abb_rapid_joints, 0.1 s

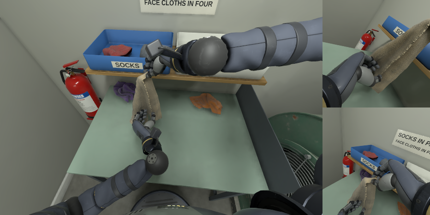R joints 115 41 -103 130 48 -55 107, 488 -2 1217, 22 46 -86, 94 14 31, 0, tips 17 40 124, 23 55 126, 5 53 125, -12 47 122, -28 49 109. L joints 12 11 -65 117 119 90 -31, 465 14 1021, 89 -38 -26, -39 -92 0, 20, tips 15 -30 124, 21 -65 125, 4 -64 125, -12 -65 122, -28 -67 109. Torso joints 782. Base. Head -6 52. Camera 126 -7 1487, 62 -6 -78, -10 -100 0
T_ROB_R: MoveAbsJ [115.0,40.5,-102.8,130.0,47.5,-54.8,106.8], vmax, fine, tool0;
T_ROB_R: g_MoveTo 0.0;
T_ROB_R: Set_thumb [17.3,40.2,123.5];
T_ROB_R: Set_index [23.1,54.9,126.1];
T_ROB_R: Set_middle [5.3,53.0,125.4];
T_ROB_R: Set_ring [-12.2,47.3,121.8];
T_ROB_R: Set_little [-27.8,49.1,109.2];
T_ROB_L: MoveAbsJ [11.6,11.2,-65.1,117.2,119.1,90.1,-30.6], vmax, fine, tool0;
T_ROB_L: g_MoveTo 19.7;
T_ROB_L: Set_thumb [15.2,-29.7,124.1];
T_ROB_L: Set_index [21.2,-64.5,125.2];
T_ROB_L: Set_middle [4.2,-64.2,125.0];
T_ROB_L: Set_ring [-12.4,-64.7,121.6];
T_ROB_L: Set_little [-27.9,-67.4,109.3];
Set_torso [781.6];
Set_base [0.0,0.0,0.0];
Set_head [-5.6,51.6];

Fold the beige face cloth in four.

T_ROB_R: Set_thumb [19.8,74.2,104.5];
T_ROB_R: Set_index [18.9,32.8,115.6];
T_ROB_R: Set_middle [4.3,42.2,119.2];
T_ROB_R: Set_ring [-12.2,47.7,121.8];
T_ROB_R: Set_little [-27.6,49.8,109.1];
T_ROB_L: MoveAbsJ [11.7,11.2,-65.0,117.3,119.2,90.1,-30.8], vmax, fine, tool0;
T_ROB_L: g_MoveTo 19.3;
T_ROB_L: Set_thumb [15.4,-29.6,124.1];
T_ROB_L: Set_index [21.2,-64.6,125.2];
T_ROB_L: Set_middle [4.1,-64.0,125.1];
T_ROB_L: Set_ring [-12.4,-64.6,121.6];
T_ROB_L: Set_little [-27.8,-67.3,109.3];
Set_base [-0.1,0.0,0.0];
Set_head [-5.8,51.5];
